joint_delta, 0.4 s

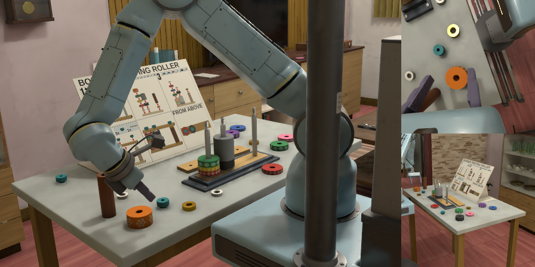R joints -37 40 23 114 -51 79 -22, 311 270 81, -10 -57 -82, -99 16 0, 69. Torso joints 498. Base. Camera -436 779 489, 71 -64 -30, -68 -73 -5

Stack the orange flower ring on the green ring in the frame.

R482534494435493535480500 B500500500
